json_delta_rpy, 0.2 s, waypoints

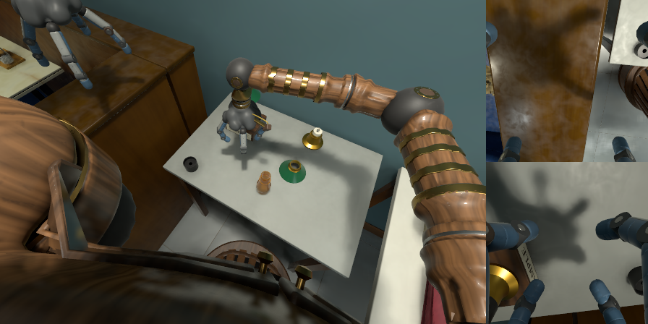R 545 194 971, 0 -2 -100, -41 91 -1, 96, tips 0 -57 179, 58 0 179, 0 58 179, -58 0 179. L 458 642 1265, 10 10 -99, 61 -79 -2, 195, tips 0 110 179, 110 0 179, 0 -110 179, -110 0 179. Camera 99 28 1594, 47 17 -86, 35 -94 0

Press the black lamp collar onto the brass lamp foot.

{"right": {"position": {"x": -29.0, "y": 42.5, "z": -10.9}, "rotation": {"roll": 0.6, "pitch": -0.3, "yaw": -0.5}, "thumb": {"thumb_x": 0.0, "thumb_y": -0.1, "thumb_z": 0.0}, "index": {"index_x": 0.6, "index_y": 0.0, "index_z": 0.1}, "middle": {"middle_x": 0.0, "middle_y": 0.1, "middle_z": -0.1}, "ring": {"ring_x": -0.9, "ring_y": 0.0, "ring_z": 0.1}}, "left": {"position": {"x": 0.0, "y": -0.1, "z": -0.1}}}
